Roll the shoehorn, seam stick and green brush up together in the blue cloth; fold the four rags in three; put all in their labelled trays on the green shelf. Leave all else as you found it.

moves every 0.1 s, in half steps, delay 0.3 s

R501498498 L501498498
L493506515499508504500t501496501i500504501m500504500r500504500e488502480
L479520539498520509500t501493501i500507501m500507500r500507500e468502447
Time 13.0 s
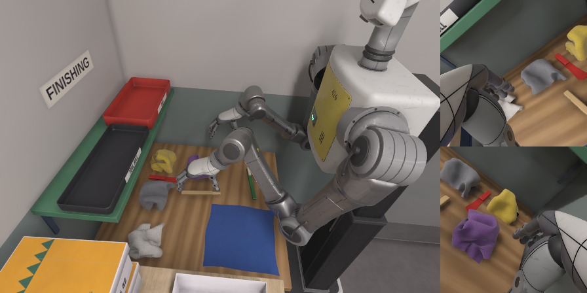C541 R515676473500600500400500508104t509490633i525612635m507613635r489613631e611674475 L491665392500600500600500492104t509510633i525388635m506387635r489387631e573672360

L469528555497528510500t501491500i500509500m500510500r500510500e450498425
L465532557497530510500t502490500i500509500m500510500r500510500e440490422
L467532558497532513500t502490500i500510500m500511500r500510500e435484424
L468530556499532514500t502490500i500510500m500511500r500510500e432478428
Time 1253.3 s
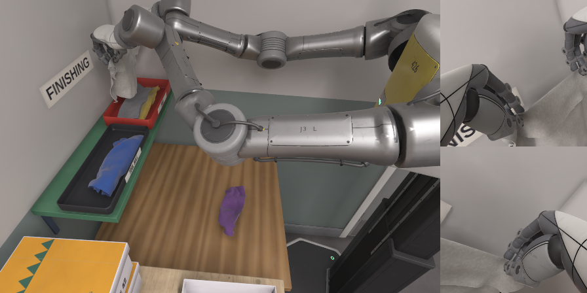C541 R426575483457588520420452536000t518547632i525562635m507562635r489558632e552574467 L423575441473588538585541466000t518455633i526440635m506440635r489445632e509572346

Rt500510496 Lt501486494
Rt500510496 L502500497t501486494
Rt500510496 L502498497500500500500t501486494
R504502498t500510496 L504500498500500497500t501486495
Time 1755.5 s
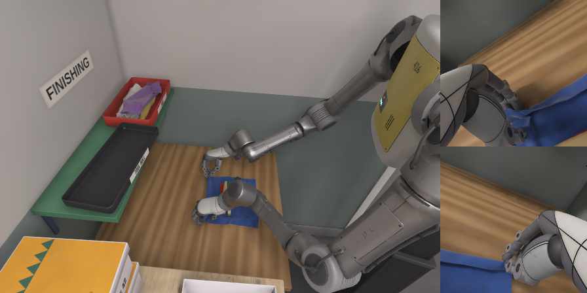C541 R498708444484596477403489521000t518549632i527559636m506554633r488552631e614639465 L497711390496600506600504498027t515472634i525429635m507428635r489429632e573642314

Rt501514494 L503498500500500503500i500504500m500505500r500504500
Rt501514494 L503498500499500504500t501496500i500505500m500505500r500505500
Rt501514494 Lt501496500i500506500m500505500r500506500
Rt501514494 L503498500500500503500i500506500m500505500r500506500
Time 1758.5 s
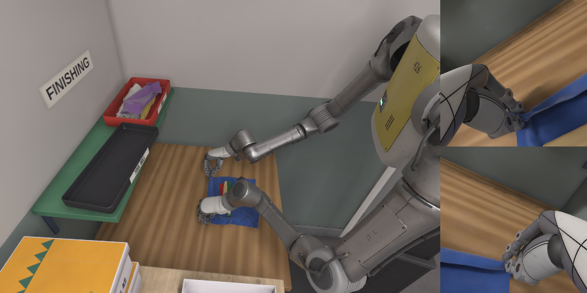C541 R500707444486597482403490524000t518549632i527559636m506554633r488552631e616640462 L499709389492599507600508497000t517457635i528448635m506449636r489449632e575643312

R510490497507504498500t501514494 L511488499t503476490
R507492498t501514494 Lt503476490
R504496498503502500500t501514494 Lt503476490
Rt501514494 Lt503476490
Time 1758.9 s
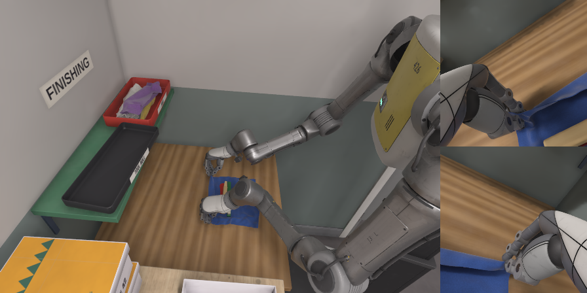C541 R501705443487598487404491528000t518549632i527559636m506554633r488552631e617641460 L501707389492599507600508496000t517457635i528448635m506449636r489449632e576643310

Rt501514494 Lt503476490
Rt501514494 Lt503476490
Rt501514494 Lt503476490
R507496501t501514494 L506494499t503476490
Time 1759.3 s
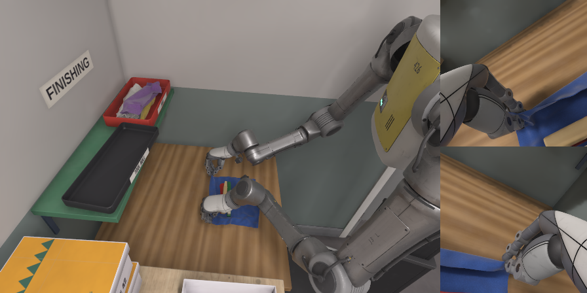C541 R502704443487599489405491529000t518549632i527559636m506554633r488552631e618641459 L501706389492599507600508496000t517457635i528448635m506449636r489449632e577643310

R513492500t501514494 L511492499t503476490
R518488499t501514494 L514490498t503476490
R520488498t501514494 L514490498t503476490
R520490498t501514494 L514492498t503476490
R518492499501500498500t501514494 L514492498t503476490
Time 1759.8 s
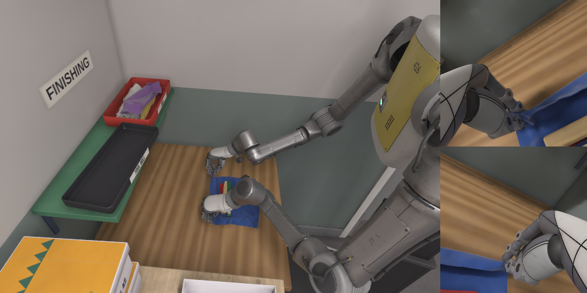C541 R503704443487599489405491529000t518549632i527559636m506554633r488552631e619642459 L502705389492599507600508496000t517457635i528448635m506449636r489449632e577643310

R517492498t501514494e510498510 L513492500t503476490
R517494498t501514494 L514494498t503476490
R517494498t501514494 L514496498t503476490
R520496498t501514494 L514496498t503476490
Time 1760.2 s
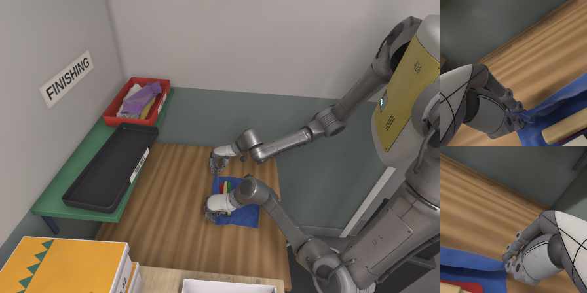C541 R507702443488599490405491529000t518549632i527559636m506554633r488552631e622642460 L505704389492599507600508496000t517457635i528448635m506449636r489449632e579643309

R520498498t501514494 L514496498t503476490
R517498498t501514494 L514498498t503476490
R516500500t501514494 L514500498t503476490
R518500499t501514494 L514500498t503476490
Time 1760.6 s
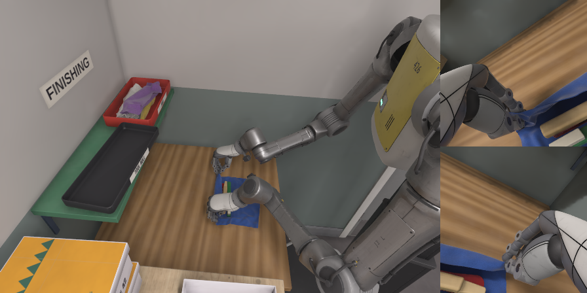C541 R510701443488599490405491529000t518549632i527559636m506554633r488552631e626642461 L507703388492599507600508496000t517457635i528448635m506449636r489449632e581644308

R518500499t501514494 L514498498t503476490
R517500498t501514494 L516498500t503476490
R517500498t501514494 L514498498t503476490
R517500498t501514494 L514500498t503476490e501500496
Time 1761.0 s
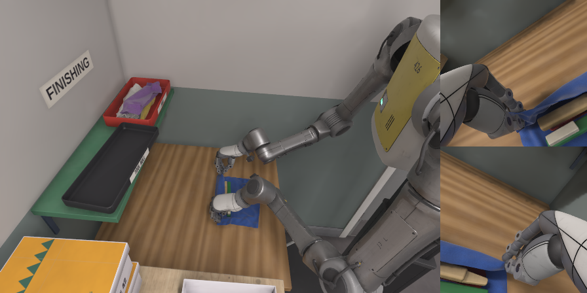C541 R513701443488599490405491529000t518549632i527559636m506554633r488552631e629643462 L510703388492599507600508496000t517457635i528448635m506449636r489449632e583644307

R516500500t501514494 L512500497t503476490
R514500498t501514494 L511500499t503476490
R514502498t501514494 L511500499t503476490
R515502497t501514494 L513500500t503476490
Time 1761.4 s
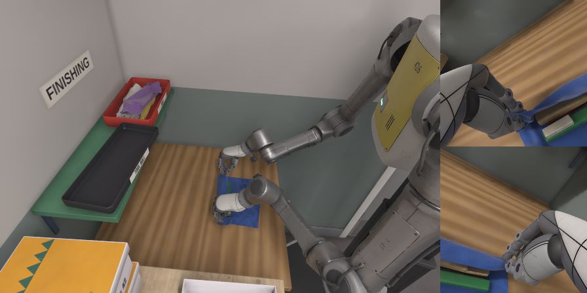C541 R517701442488599490405491529000t518549632i527559636m506554633r488552631e632643462 L513703388492599507600508496000t517457635i528448635m506449636r489449632e584644306

R514504498t501514494 L511502499t503476490
R514506498t501514494 L511502499t503476490
R514508498t501514494 L511504499t503476490
R512508497t501514494 L511504499t503476490
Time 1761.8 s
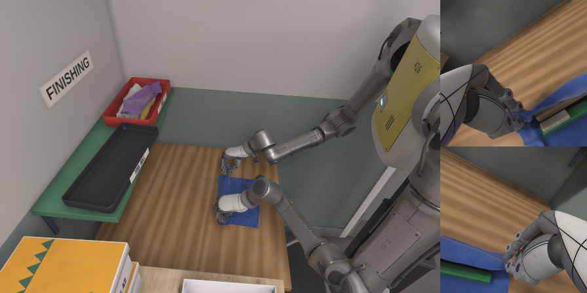C541 R519702442488599490405491529000t518549632i527559636m506554633r488552632e635644462 L515703388492599507600508496000t517457635i528448635m506449636r489449632e586644306

R511510499t501514494 L508506499t503476490
R511510499t501514494 L508506499t503476490
R508506499t501514494 Lt503476490
R506502499t501514494 L504500498t503476490
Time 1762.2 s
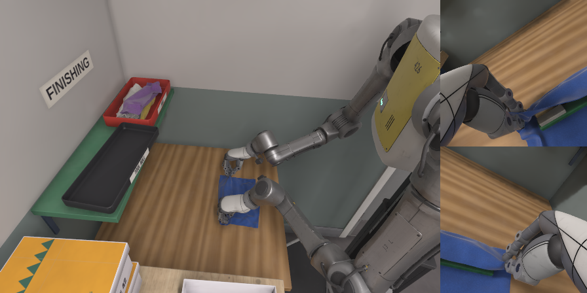C541 R522704442488599490405491529000t518549632i527559636m506554633r488552631e637644461 L517704388492599507600508496000t517457635i528448635m506449636r489449632e587645306

Rt501514494 Lt503476490
Rt501514494 Lt503476490
Rt501514494 Lt503476490
R501502498t501514494 L501502498t503476490
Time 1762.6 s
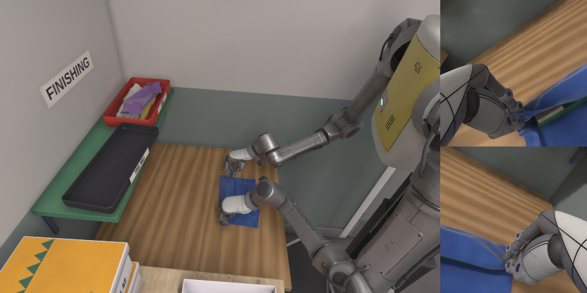C541 R524706442488599490405491529000t518549632i527559636m506554633r488552631e638644460 L518705388492599507600508496000t517457635i528448635m506449636r489449632e588645306

R504508498t501514494 L504508498t503476490
R506512499t501514494 L506512499t503476490
R506512499t501514494 L507512498t503476490
R506510499502500501500t501514494 L507510498t503476490
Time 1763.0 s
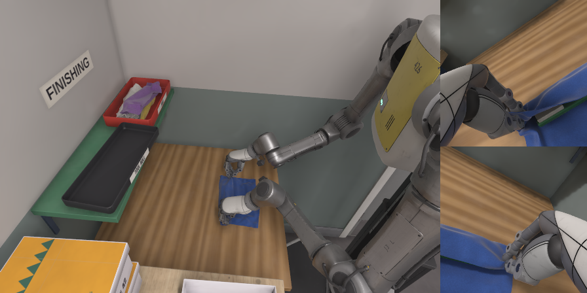C541 R524706442488599490405491529000t518549632i527559636m506554633r488552631e638644460 L518706388492599507600508496000t517457635i528448635m506449636r489449632e588645306

R507508498t501514494 L507510498t503476490
R508506499t501514494 L507508498t503476490
R508504499t501514494 L508504499t503476490
R507500501t500511495i496488495m500499500r500501500e501498508 Lt502480492i494509496m500504497r500498500
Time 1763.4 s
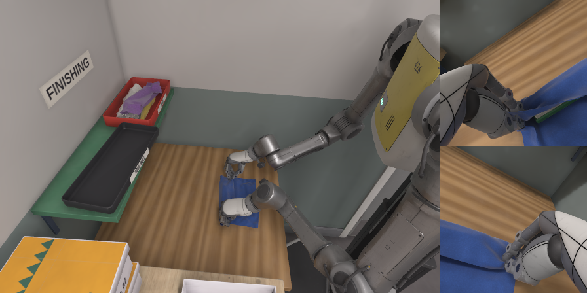C541 R524709442488599490405491529000t518549632i527559636m506554633r488552631e639645459 L519708387492599507600508496000t517457635i528448635m506449636r489449632e589645306

R506498499t500503499i497493497m500502501r500504500 L507500501t502487496i496504498m501501498
R507498498t498492502i499502499m500507502r500509500 L507500498t500497499i498497500m501495499r500494500
R508500496i500501499m500504501r500506500 L507498498t500499500i499496500m501497500r500497500
R508498496t498490502i500504500m500506501r500507500 L507498498t500502500i498496500m500494500r500495500
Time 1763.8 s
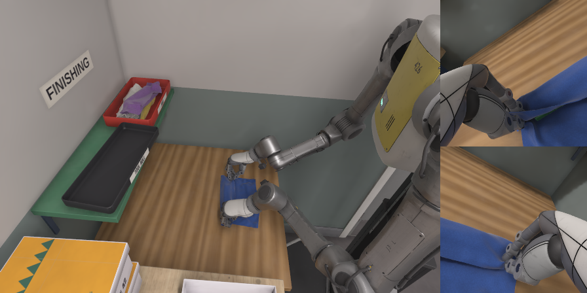C541 R526710442488599491405491529000t518549632i526559636m506555633r488552631e640645459 L520709387492599507600508496000t517457635i527448635m506449636r489448632e590645306

R507498498t499496501i500502501m500502501r500503500 L508498499t500501500i498498499m500497500r500498500
R507498498t499495500i500504500m500504500r500505500 L508498499t500503500i499496499m500494500r500496500
R508498499t500499500i500501500m500501500r500501500 L510498500t500501500i500499500m500499500r500499500
R510498497t499497500i500503500m500504500r500504500 L510498500t499504500i501497501m500497500r500496500
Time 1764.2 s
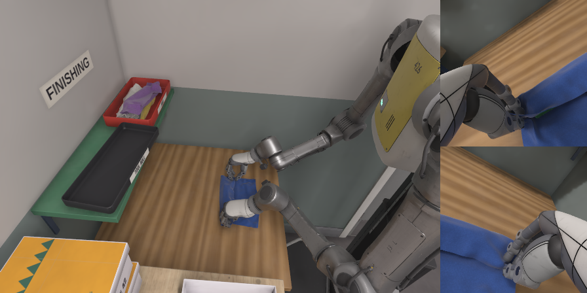C541 R527710441488599491405491529006t517540634i525561635m506561635r488561631e641645459 L521710387492599507600508496000t517457635i525442636m507442635r489443632e591645305

R510496497t500499500i500501500m500501500r500501500 L511498499t500501500i501500501m499500500r500498500e499498494
R512496497t499496500i500504500m500504500r500504500 L514496498t499504500i500497500m500496500r500495500
R512494497t500499500i500501500m501500500r501500500 L514496498t500501500i500499500m501500500r500499500
R514494498t500497500i500503500m500503500r500503500 L516494500t500503500i500497500m500497500r500497500
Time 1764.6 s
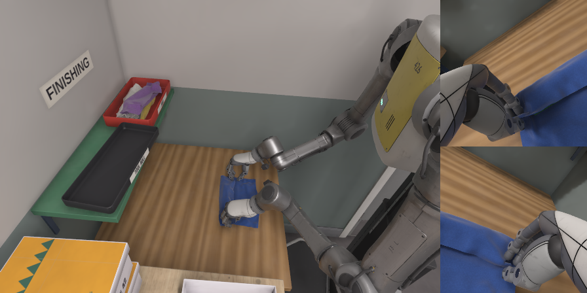C541 R529710441488599491405491529012t516537634i525564635m506565635r488565631e642645459 L523709387492599507600508496005t517460635i525439636m507439635r489439632e592645305

R514492498t500499500i500501500m500501500r500501500 L517492498t500500499i500500499m500501500r500500499
R515492497501500498500t499496500i500504500m500504500r500504500 L518492499t500503500i500497500m500497500r500497500
R515492497501500496500t500499500i500501500m500501500r500501500 L517492501501502498500t500501500i500499500m500499500r500499500
R517490495t500497500i500503500m500503500r500503500 L517490501500504497500t499504500i500496500m500496500r500496500
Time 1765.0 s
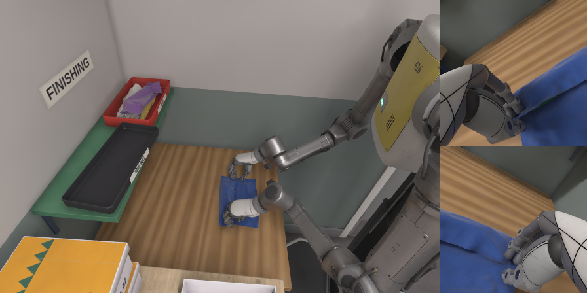C541 R531709441488599491405491529017t516534634i525567635m506567635r489568631e645645459 L526709387492599507600508496010t516462635i525436636m507436635r489436632e593645304

R517490495501500496500t500500499i500501500m500501500r500501500 L518490499500504497500t500501500i500499500m500499500r500499500
R518490494t499497500i500504500m500504500r500504500 L520490500500504497500t499503500i500497500m500497500r500497500
R518492494502500497500t500499500i500501500m500501500r500501500 L520490500500502497500t500501500i500499500m500499500r500499500
R518492494502500497500t499496500i500503500m500503500r500503500 L520492500500502497500t499504500i500496500m500496500r500496500
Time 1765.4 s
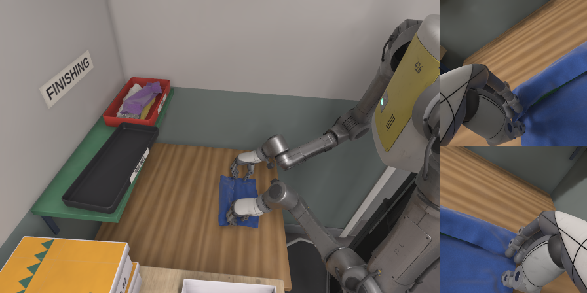C541 R534707440490599491405493529023t515531634i525570635m506570635r489570631e647645460 L529707387493600507600507494015t516465634i525434635m507434635r488433631e595645303

R516492492501500496500t500499500i500501500m500501500r500501500 L520494500500502497500t500501500i500499500m500499500r500499500
R518494494t499496500i500504500m500504500r500504500 L519494502500504497500t499503500i500497500m500497500r500497500
R518494494500500497500t500499500i500501500m500501500r500501500 L519494502t500501500i500499500m500499500r500499500
R518494494502500497500t499496500i500503500m500504500r500503500 L520494500500502497500t499504500i500496500m500496500r500496500
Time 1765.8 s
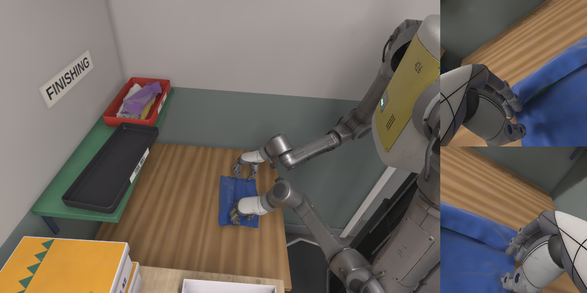C541 R538705439492599492404495529028t515529634i525573635m506573635r489573631e649645459 L533705387495600507600505492021t516468634i525431635m507431635r488430631e597645302

R515494494t500499500i500501500m500501500r500501500 L520494500500502497500t500501500i500499500m500499500r500499500e500500497
R515494494501500498500t499496500i500504500m500504500r500504500 L519494502500502497500t499503500i500497500m500497500r500497500
R517496495500500497500t499494500i500506500m500506500r500506500 L517496501500502497500t499506500i500494500m500494500r500495500
R514498496500500497500t499494500i500506500r500506500 L514498501t499509500i500491500m500491500r500491500
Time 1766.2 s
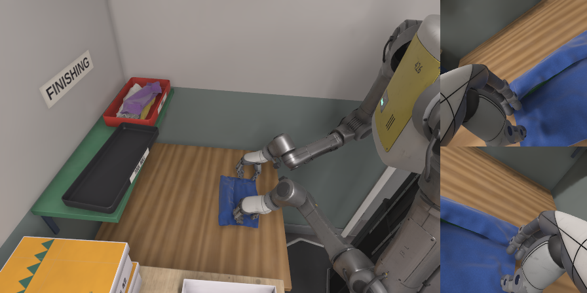C541 R541704438494600493404496529034t514526634i525576635m507576635r489576631e652644459 L537704388498600507599503490026t515471634i525428635m507428635r488427631e599645301

L507498501t499508500i500492500m500492500r500492500
hold
hold
R503504500t500501500i500499500m500499500r500499500 L503504500t500499500i500501500m500501500r500501500
